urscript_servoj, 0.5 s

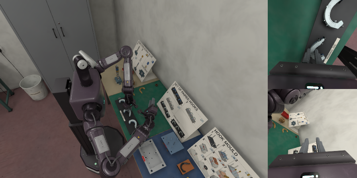R joints 77 76 -94 121 7 25 -164, 490 -74 305, 34 94 -1, 45 -16 88, 26. L joints 115 9 -132 122 -46 4 -46, 331 49 39, -1 0 -100, -87 -49 1, 14. Torso joints 703. Base. Camera 248 -741 1207, 10 66 -74, 99 -16 0
servoj([1.3465, 1.3205, -1.6434, 2.1135, 0.1196, 0.4409, -2.8692]) # right
rq_move(195) # right
servoj([2.0066, 0.1642, -2.2975, 2.1261, -0.8083, 0.0680, -0.8011]) # left
rq_move(222) # left
set_torso([0.703])
set_base([0.000, 0.000, 0.0000])

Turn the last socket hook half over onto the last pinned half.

servoj([1.3486, 1.3209, -1.6418, 2.1149, 0.1177, 0.4399, -2.8666]) # right
servoj([2.0091, 0.1661, -2.2945, 2.1324, -0.8117, 0.0686, -0.7965]) # left
rq_move(254) # left
set_torso([0.702])
set_base([0.000, 0.000, 0.0001])
